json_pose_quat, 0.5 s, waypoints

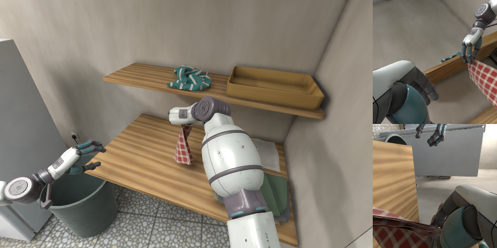R 862 -170 1074, 78 19 -60, -24 97 0, 1, tips 23 49 152, 30 70 154, 6 71 154. L 636 132 946, 81 -33 -49, -46 18 -87, 49, tips 21 -23 153, 30 -93 154, 6 -93 154. Base. Camera 246 -393 1504, 78 26 -57, 33 -94 2
{"right": {"position": [0.862, -0.170, 1.074], "rotation": [0.446, -0.105, 0.887, 0.055], "gripper": 0.001, "thumb": [0.023, 0.049, 0.152], "index": [0.030, 0.070, 0.154], "middle": [0.006, 0.071, 0.154]}, "left": {"position": [0.636, 0.132, 0.946], "rotation": [0.281, -0.483, 0.716, -0.418], "gripper": 0.049, "thumb": [0.021, -0.023, 0.153], "index": [0.030, -0.093, 0.154], "middle": [0.006, -0.093, 0.154]}, "base": [0.000, 0.000, 0.000]}

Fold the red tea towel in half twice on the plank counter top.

{"right": {"position": [0.872, -0.183, 1.044], "rotation": [0.432, -0.132, 0.890, 0.065], "gripper": 0.000, "thumb": [0.023, 0.058, 0.148], "index": [0.029, 0.063, 0.151], "middle": [0.006, 0.068, 0.153]}}
